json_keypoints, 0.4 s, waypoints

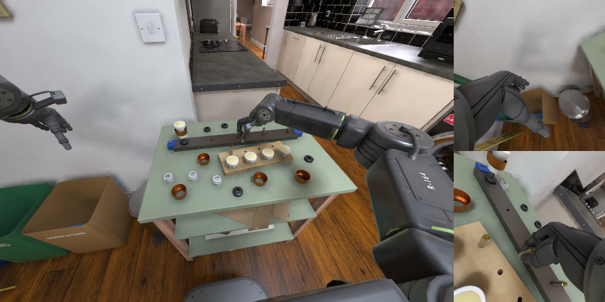R 626 -159 77, 0 0 -100, 91 42 0, 5, tips 13 30 104, 20 47 106, 5 49 105, -8 34 50, -17 33 45. L 527 380 222, 0 0 -100, -88 -48 0, 81, tips 13 10 103, 18 -89 104, 3 -90 105, -11 -90 102, -24 -88 86. Base. Head -9 44. Camera 134 -12 491, 70 -11 -70, -15 -99 0
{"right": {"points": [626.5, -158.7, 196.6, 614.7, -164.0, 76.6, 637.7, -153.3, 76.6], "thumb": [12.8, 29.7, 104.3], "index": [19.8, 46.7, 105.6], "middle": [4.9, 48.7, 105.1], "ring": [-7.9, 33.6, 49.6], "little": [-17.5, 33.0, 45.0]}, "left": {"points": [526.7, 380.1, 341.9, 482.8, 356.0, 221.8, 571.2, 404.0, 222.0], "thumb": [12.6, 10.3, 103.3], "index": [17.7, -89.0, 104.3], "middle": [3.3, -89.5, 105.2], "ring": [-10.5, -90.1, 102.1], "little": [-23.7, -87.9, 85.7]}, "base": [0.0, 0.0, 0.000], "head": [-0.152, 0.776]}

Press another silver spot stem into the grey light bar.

{"right": {"points": [687.6, -148.9, 186.6, 679.1, -153.2, 66.6, 697.2, -144.7, 66.7], "thumb": [13.8, 42.2, 99.3], "index": [18.8, 39.7, 102.6], "middle": [4.9, 42.2, 102.1], "ring": [-8.0, 33.7, 48.8], "little": [-17.6, 34.0, 43.7]}, "left": {"points": [527.2, 380.1, 342.0, 483.0, 356.5, 221.9, 572.0, 403.4, 222.1]}, "base": [-0.2, 0.0, 0.000], "head": [-0.154, 0.776]}
